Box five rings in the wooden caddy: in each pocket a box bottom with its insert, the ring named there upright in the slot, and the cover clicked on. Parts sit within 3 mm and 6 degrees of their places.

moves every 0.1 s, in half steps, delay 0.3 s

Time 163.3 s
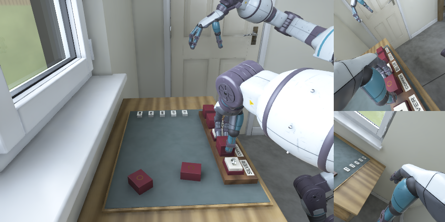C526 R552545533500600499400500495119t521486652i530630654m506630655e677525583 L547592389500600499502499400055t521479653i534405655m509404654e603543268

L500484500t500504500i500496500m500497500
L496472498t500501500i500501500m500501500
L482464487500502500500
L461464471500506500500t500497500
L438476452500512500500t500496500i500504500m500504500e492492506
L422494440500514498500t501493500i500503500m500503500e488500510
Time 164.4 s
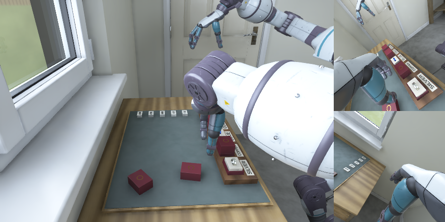C526 R552545533500600499400500495119t521486652i530630654m506630655e677525583 L530585376501600500490500401054t522479653i534404655m509404654e601541270

L477530483
L490524492
L496516498
hold
hold
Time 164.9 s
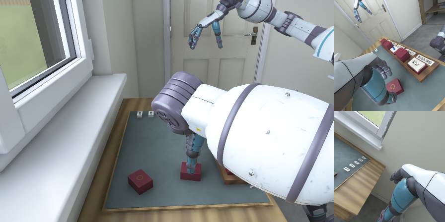C526 R552545533500600499400500495119t521486652i530630654m506630655e677525583 L519593368501600501483501402054t521479653i534405655m509405654e597546274

hold
hold
L500508498
L498516500
L498522500e500502500
L500522500t500499500i500502500m500502500
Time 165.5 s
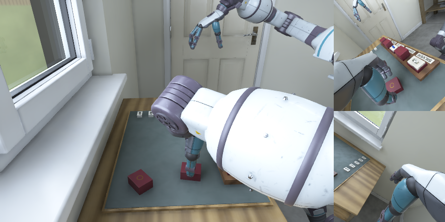C526 R552545533500600499400500495119t521486652i530630654m506630655e677525583 L518594368501600500483500401054t521479653i534405655m509405654e597547274

L500518500t500495500i500505500m500505500
L500512500i500505500
L500506500i500505500m500505500
Lt500496500i500505500m500505500
Li500505500m500505500
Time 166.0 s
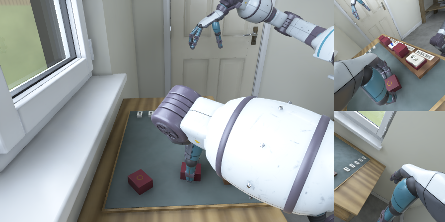C526 R552545533500600499400500495119t521486652i530630654m506630655e677525583 L518599368501600500483500401048t522477653i534408655m509408654e597548274

Lt500501500i500501500m499500500
Lt501488498i499505499m500505498
Lt502475494i499511497m499510496
L500498500t503466490i498516496m500515495
L500484500500498500500
L504468500500494500500t503467491i498518496m499517495
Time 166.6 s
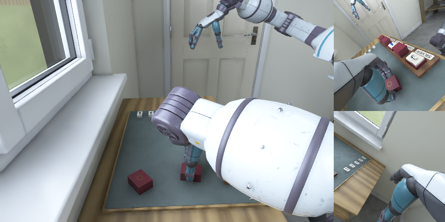C526 R552545533500600499400500495119t521486652i530630654m506630655e677525583 L518599367501600500483500401040t522473653i533413655m509413654e597549274

L514456502502478502500
L524456501502462502500t503468490e543474459
L534460501502448502500e556470448
L538466501504440504500e562470446
L542476503504438504500e566476446
